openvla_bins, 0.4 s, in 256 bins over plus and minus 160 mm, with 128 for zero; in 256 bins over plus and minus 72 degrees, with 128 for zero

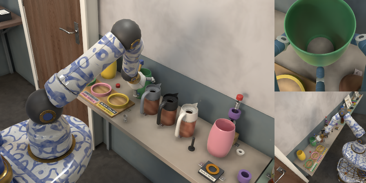R 19 -35 1401, 21 18 96, 67 69 -28, 98, tips 0 -61 147, 51 32 147, -43 25 147. Base. Camera 853, 5 -82 -57

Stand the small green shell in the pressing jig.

130 105 112 128 128 128 157 128 126 128 130 131 128 126 129 128 128 128 128
